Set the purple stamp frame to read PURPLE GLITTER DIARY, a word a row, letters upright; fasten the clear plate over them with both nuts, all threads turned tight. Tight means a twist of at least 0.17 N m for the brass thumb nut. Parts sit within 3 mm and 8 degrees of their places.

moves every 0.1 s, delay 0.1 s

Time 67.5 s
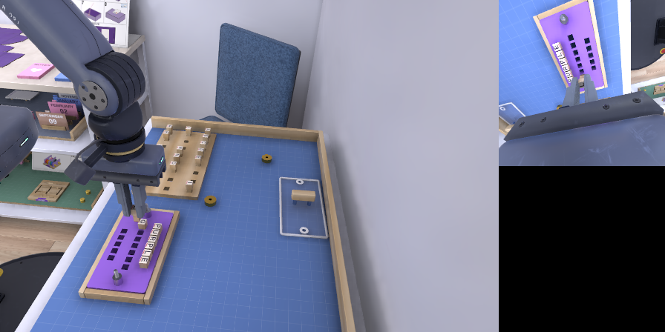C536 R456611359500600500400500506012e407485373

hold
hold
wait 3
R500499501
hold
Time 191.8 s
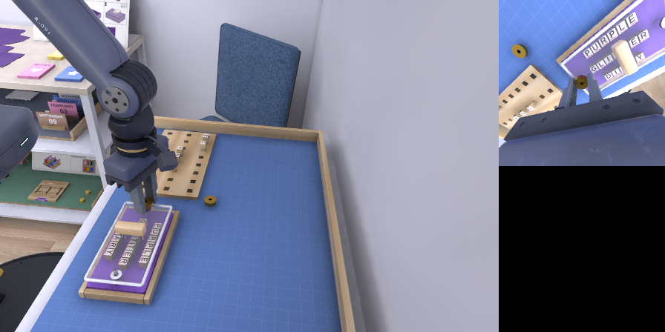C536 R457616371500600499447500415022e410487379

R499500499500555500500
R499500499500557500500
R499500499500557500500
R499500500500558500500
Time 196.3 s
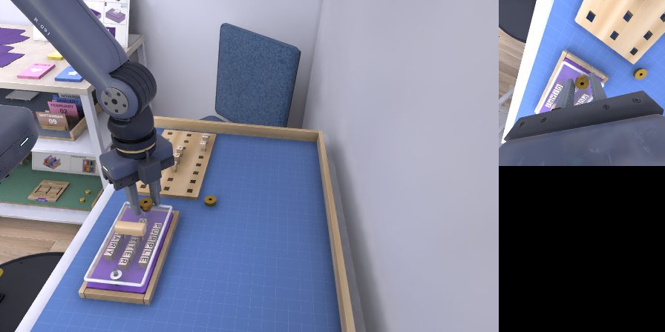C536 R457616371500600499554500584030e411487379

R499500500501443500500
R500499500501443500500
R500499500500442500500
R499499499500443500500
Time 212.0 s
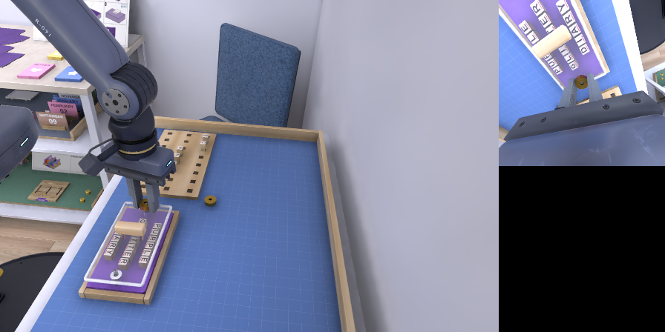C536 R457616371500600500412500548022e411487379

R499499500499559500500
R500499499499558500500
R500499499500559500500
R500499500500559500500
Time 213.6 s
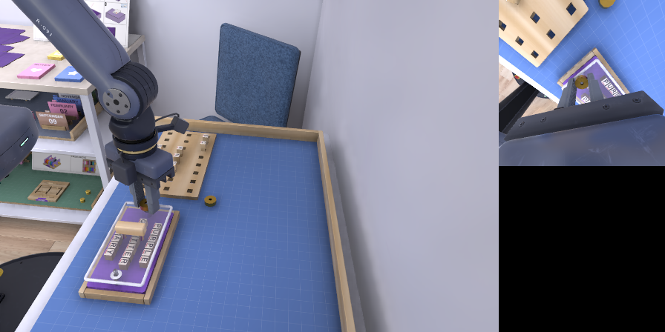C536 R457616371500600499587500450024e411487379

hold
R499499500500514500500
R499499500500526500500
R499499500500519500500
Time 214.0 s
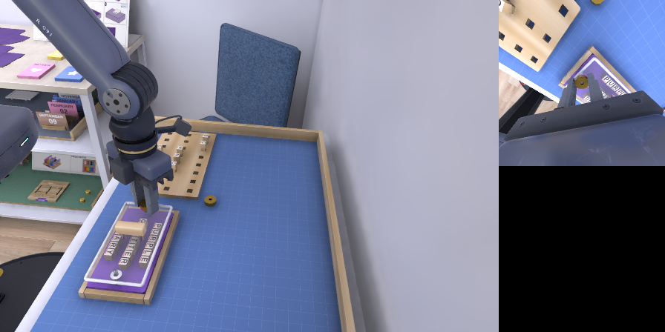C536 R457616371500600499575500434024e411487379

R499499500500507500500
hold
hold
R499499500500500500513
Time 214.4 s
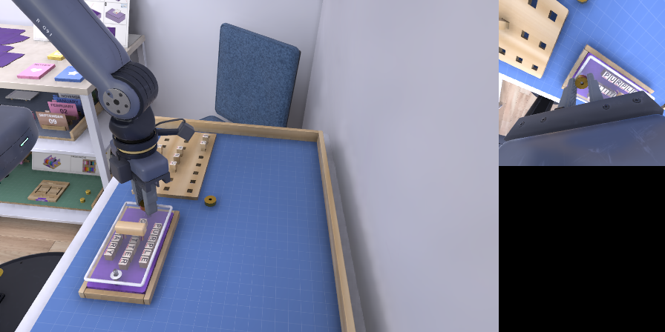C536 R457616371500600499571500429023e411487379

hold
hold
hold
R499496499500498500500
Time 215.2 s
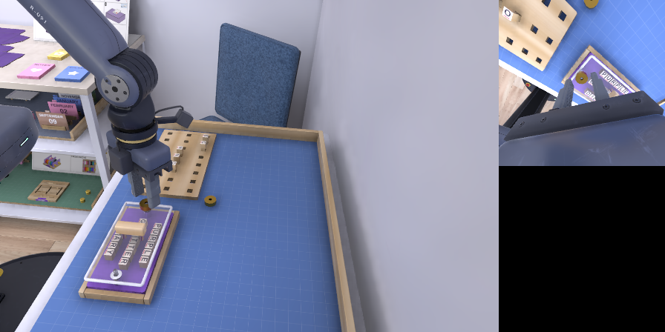C536 R459608372501600500587500450036e406483380

R525485514500452500500
R533493517500450500500
R535498518500450500500
R535501518500450500500
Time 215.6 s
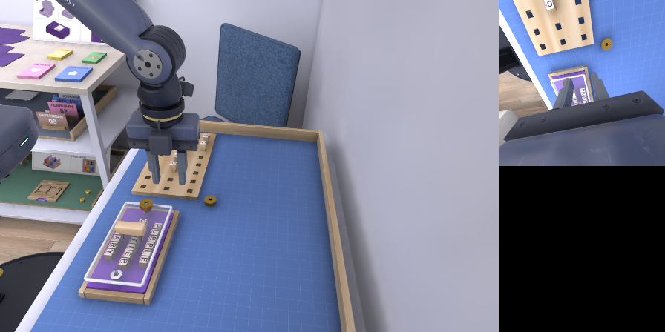C536 R472604379500600499598500521036e411487384

R534503518500450500500
R529510515501453500500
R519522510501459500500
R510528505500471499500
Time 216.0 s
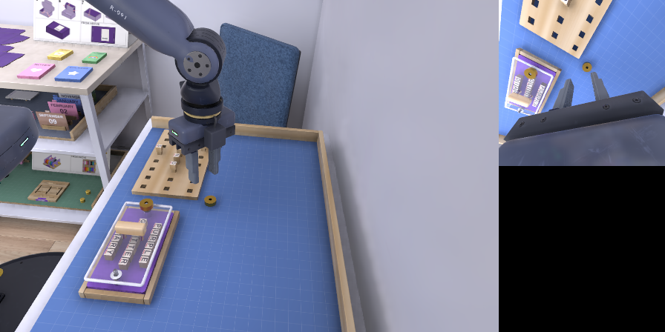C536 R484609385500600500562500579036e420495387

R504525502500486499500
R500516500
R499507499
hold
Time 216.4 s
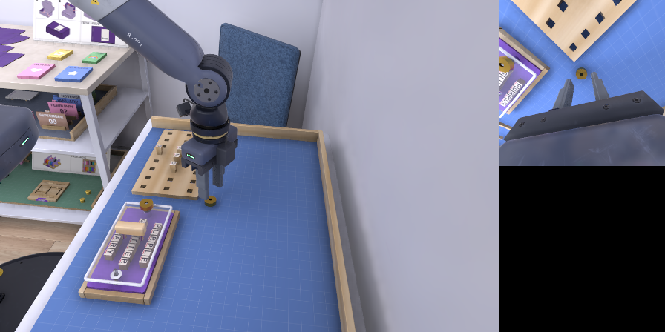C536 R486617386500600500551500586036e424500387

hold
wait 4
R499504500
R498509500
R498513500
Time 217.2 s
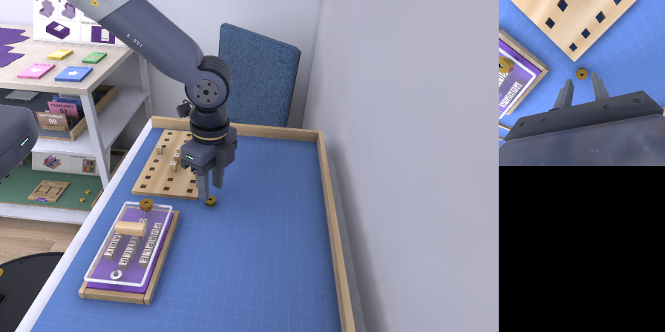C536 R485619386500600500551500586036e425501387

R499514500
R499513500
R499509500500500500464
R499504500
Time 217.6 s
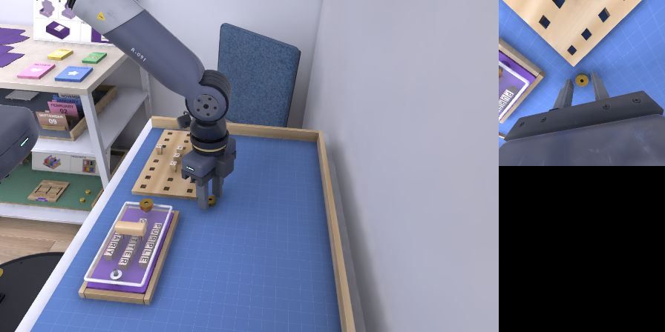C536 R485625386500600500551500586036e427504387

hold
hold
hold
hold
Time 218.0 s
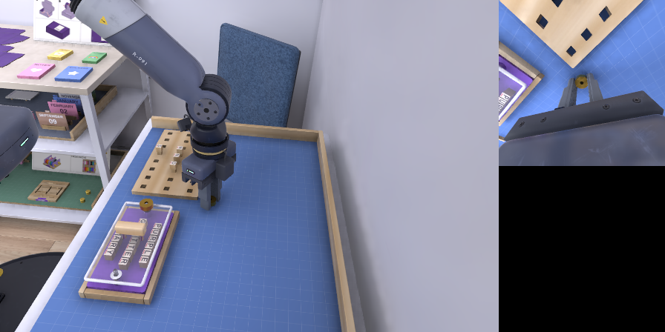C536 R485625386500600500551500586022e427505387

R499498499
R499491499
R499482500500499500500
R499470500501491500500
R499463499501480500500
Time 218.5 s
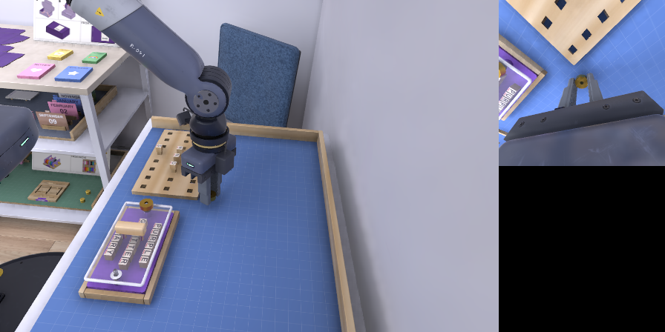C536 R485618386500600500547500588022e424500387

R496462494500467500500
R493468488500456500500
R487479479500451500500
R483491472500451500500
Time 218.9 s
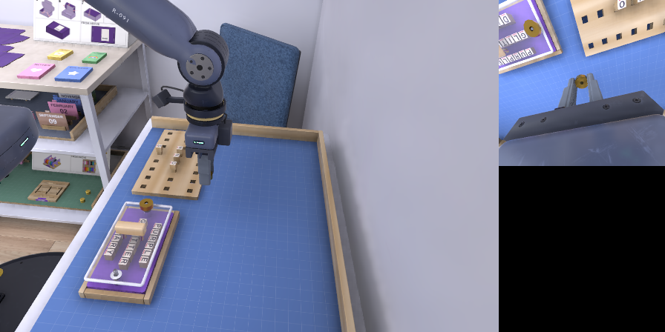C536 R482605381500600500488500599022e417492385

R481498468500451500500
R481499467500451500500
R481499468500451500500
R480499468500451500500
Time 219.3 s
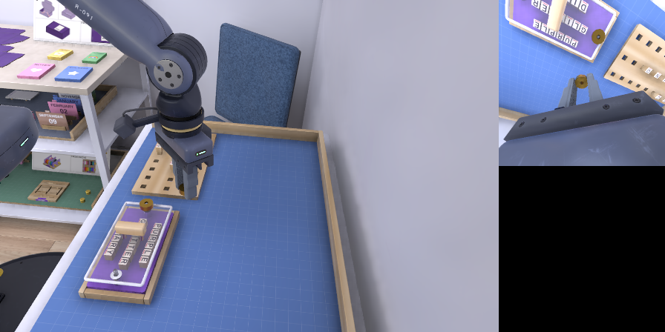C536 R474605367500600500425500566022e413489378

R480500468500451500500
R481499467500451500500
R481499468500451500500
R480500468500450499500
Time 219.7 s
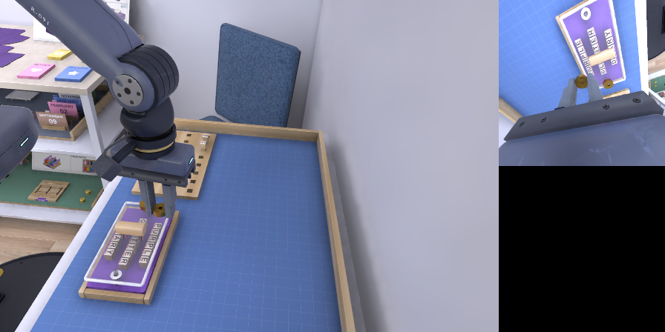C536 R466605353500600500400500499022e408487371

R481499468500450499500
R481500468500452500500
R481504468500459500500
R482510471500469500500
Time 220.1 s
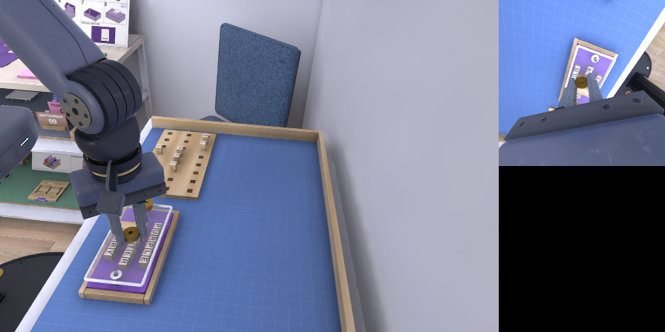C536 R458605339500600500423500436022e404486364

R488514481500483500500
R495516492
R498510498
R499503500499500500500
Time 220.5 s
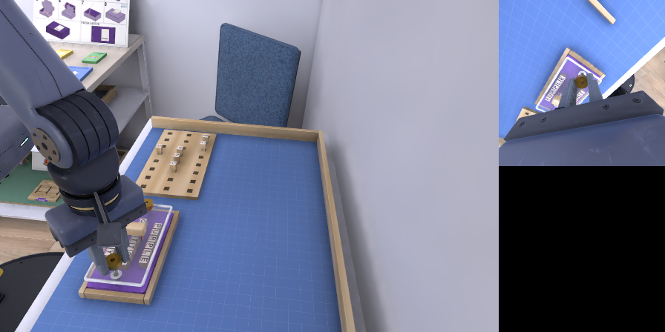C536 R454611334500600501434500425022e406489360

hold
hold
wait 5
R499501500
R498503500
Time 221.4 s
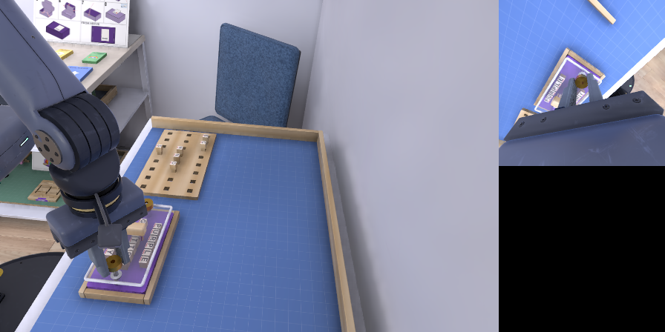C536 R455611334500600500434500425022e406489360

R498504500
R499504501
R499504501
R499504501
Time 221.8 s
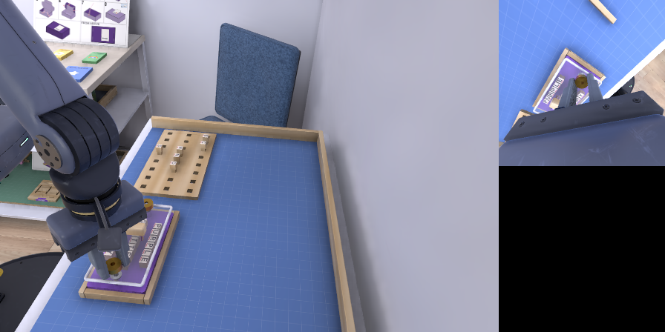C536 R454613334500600500434500425022e407489360

R499504500
R499504500
R499503500
hold
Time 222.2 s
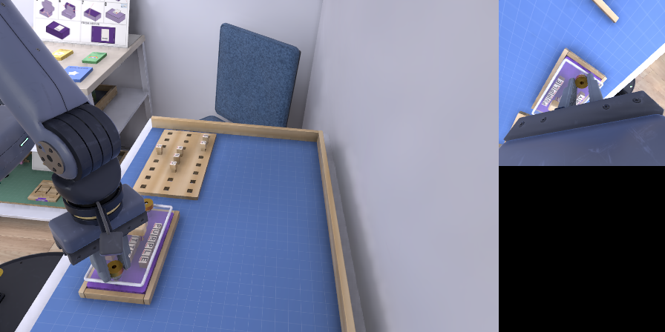C536 R454615334500600500434500425022e408490359

hold
R499501500500524500500
R499501500500548500500
R499501500500557500500
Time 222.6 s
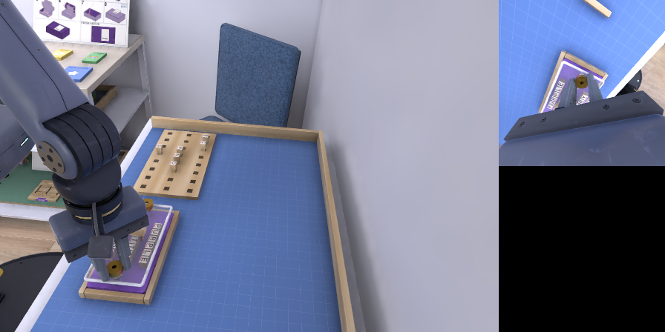C536 R454615334500600500412500452022e408490359

R500501500500557500500
R500501500500558500500
R500501500500558500500
R500501500500557500500
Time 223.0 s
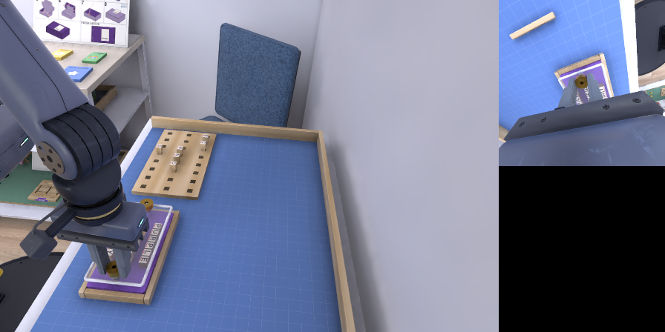C536 R454615334500600500406500534022e408490359

R500501500500558500500
R500501500500558500500
R500501499500559500500
R500501499500558500500
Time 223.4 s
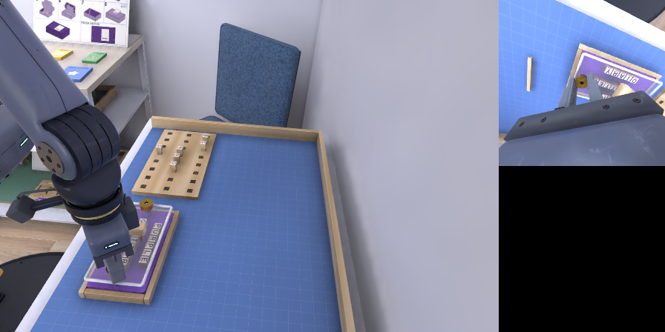C536 R455615334501600500465500594022e408490359

R500501499500558501500
R500501499500558501500
R500501499500558500500
R500501499500558500500
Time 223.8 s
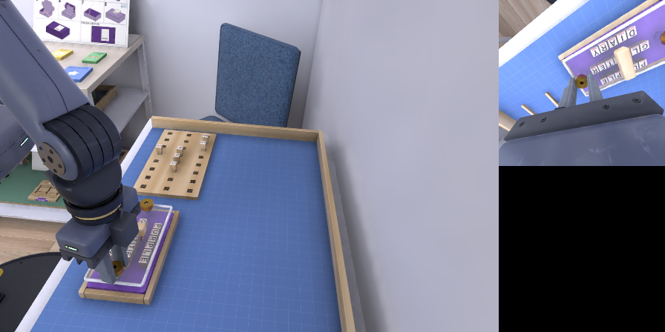C536 R455615334500600500548500588022e408490359

R500501499500558500500
R499501499500558500500
R499501499500558500500
R499501499499558500500
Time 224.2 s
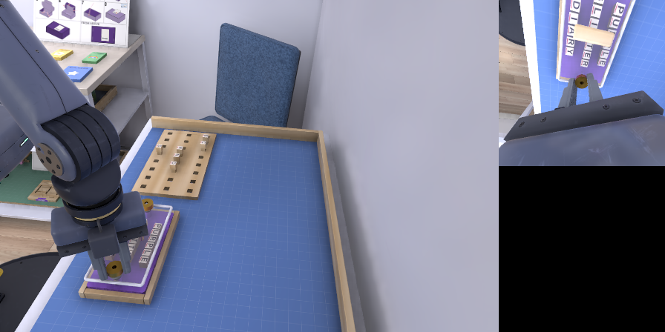C536 R454615334500600500598500522022e408490359

R499501499500559500500
R499501499500558500500
R499501499500557501500
R499501500500558501500
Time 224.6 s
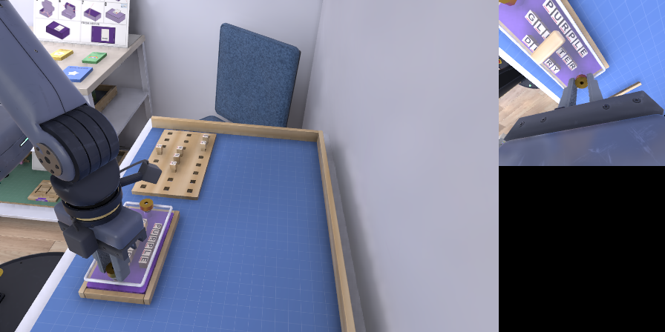C536 R454615334501600500580500440022e408490359

R499501500500558501500
R499501500500558501500
R499501500500554501500
R499501500500534500500
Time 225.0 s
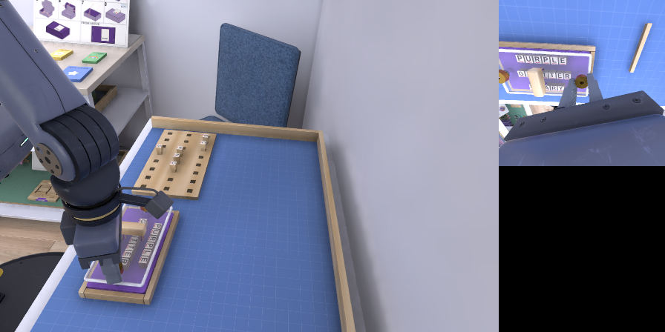C536 R454615334501600500509500400022e408490359

R499501500500513500500
hold
hold
R499501500500500500510
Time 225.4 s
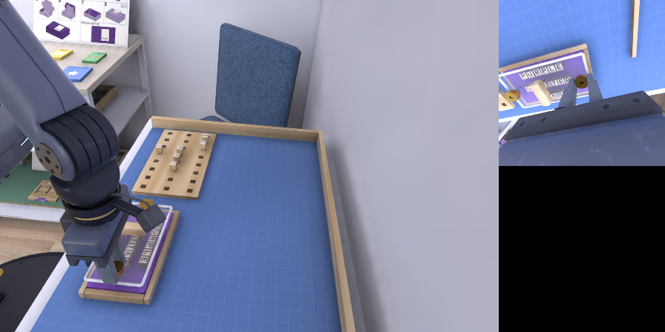C536 R454615334501600500497500400022e407490359

R499501500500500500508
hold
hold
R499499500500497500500
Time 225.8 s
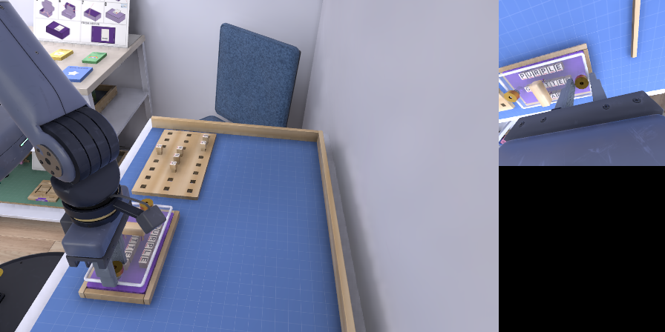C536 R454616334501600500497500400030e408490359

R500499500500477500500
R500499500500455500500
R500500500500444500500
R500500500500443500500
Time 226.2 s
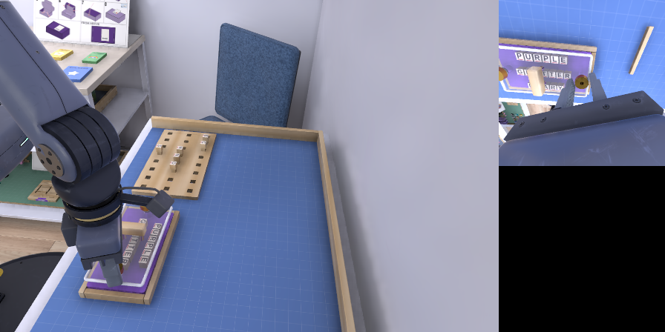C536 R454616334500600500551500414030e408491359

R500499500500443499500
R499499500500443499500
R499499500500443500500
R499500500500443500500
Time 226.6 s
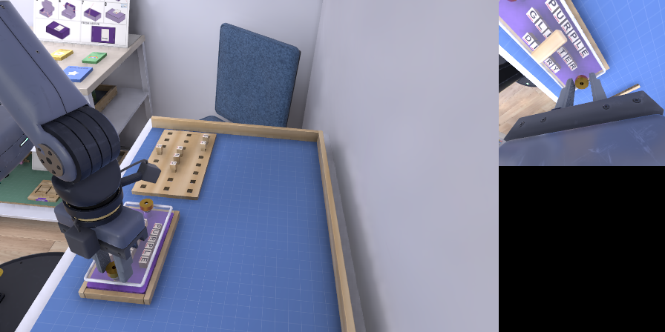C536 R454615334500600500598500482030e408491359

R499500500500442500500
R499499500500443500500
R500499500500443500500
R500500500500443500500
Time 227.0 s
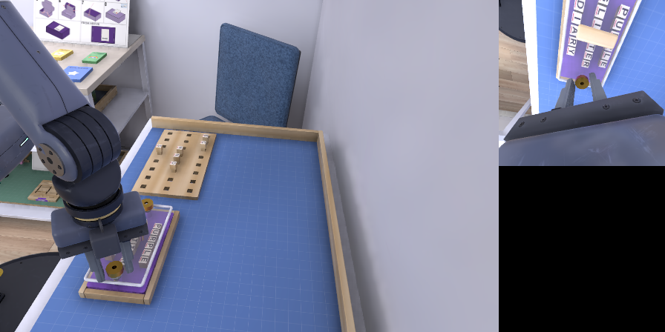C536 R454615334500600500578500563030e408491359

R499500500500442500500
R499499500500443500500
R499499500500443500500
R499499500501443500500
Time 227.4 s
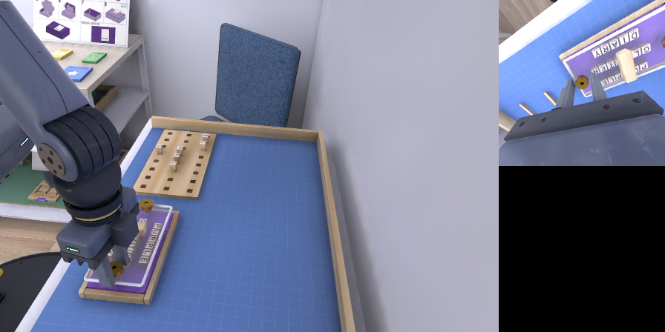C536 R454615334500600499503501600030e408491359

R499500500501443500500
R500500500500443499500
R500499500500443499500
R499499500500443500500
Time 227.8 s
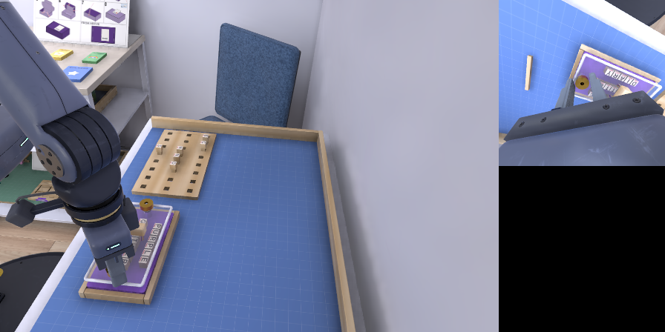C536 R454615334500600500426500568030e408491359

R499500500500442500500
R499500500500442499500
R500499500500443499500
R499499500500443500500
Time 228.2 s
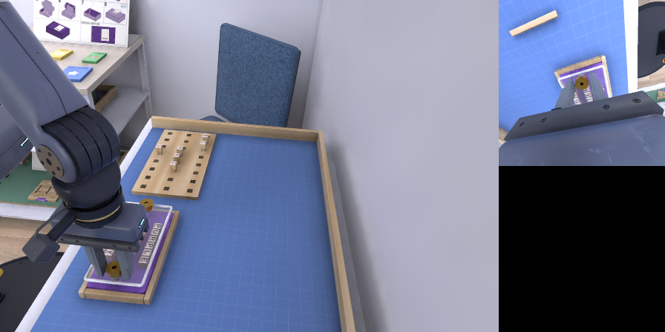C536 R454616334501600500401501488030e408491359

R499499500500443500500
R499500500500447499470
R500500500500467499500
R499499500500488500500
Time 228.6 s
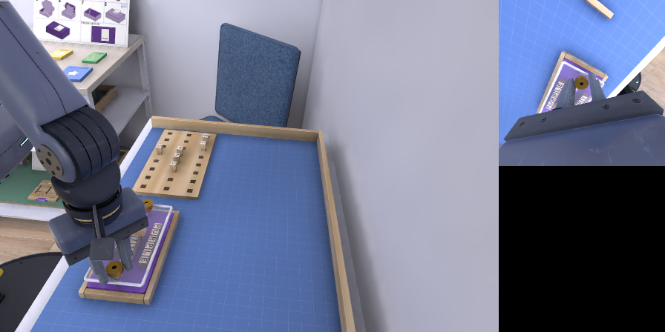C536 R454616334501600500433501426023e408491359

R499499500
R499499500500504500500
R499499500500524500500
R499499500500545500500
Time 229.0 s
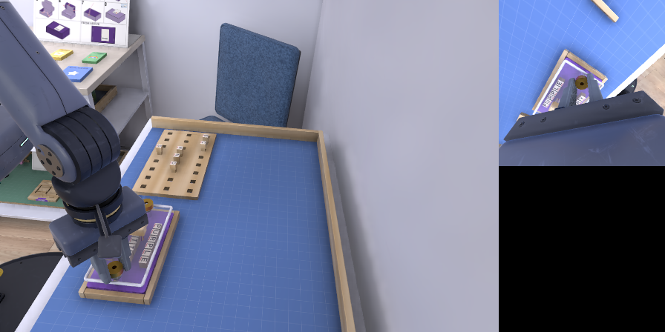C536 R454616334501600500424501435022e408491359

R499499500500555500500
R499499500500558501500
R499499500500558501500
R499499500500557500500
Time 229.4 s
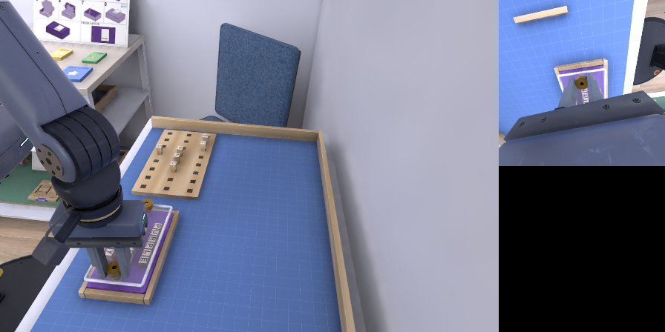C536 R454616334501600500401501514022e408491359

R499499500500557500500
R499499500500557501500
R499499500500558501500
R499500500500558500500
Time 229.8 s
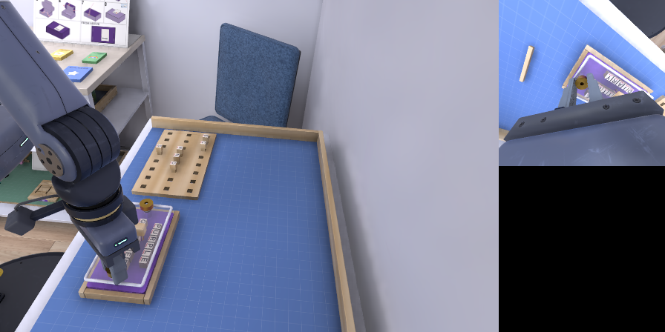C536 R454616334500600499446501584022e408491359

R499500500501558500500
R500499500501558500500
R500499500500557500500
R500499500500558500500
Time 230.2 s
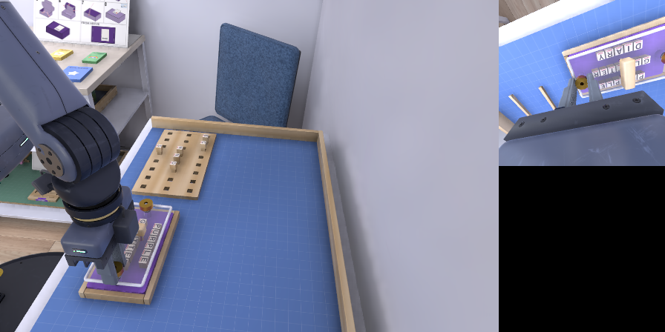C536 R454616334501600499528500596022e408491359

R499499500501558500500
R499499500501557500500
R499499500500557500500
R499499500500557500500
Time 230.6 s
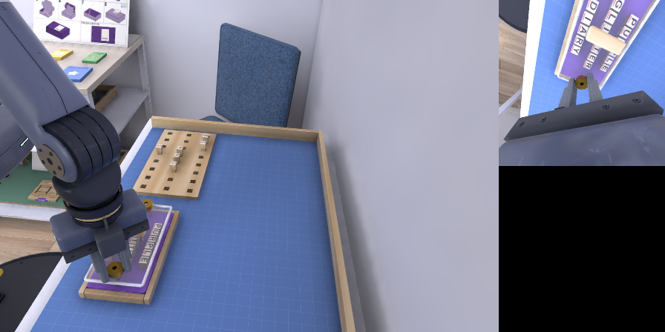C536 R455616334500600500591500541022e408491359

R499499500500557500500
R499500500500558500500
R499500500500557500500
R499500500500557500500
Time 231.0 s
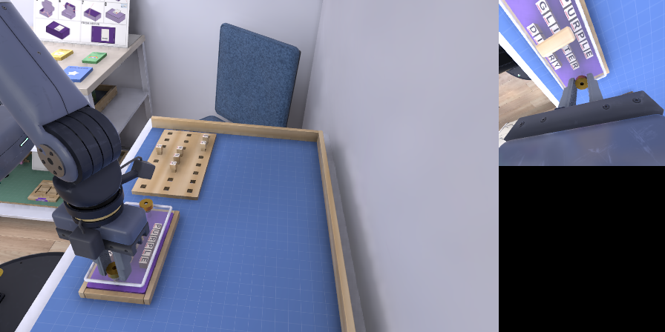C536 R455616334500600500590499457022e408491359

R499500500500557500500
R499500500500558500500
R498500500500558500500
R498500500500553500500
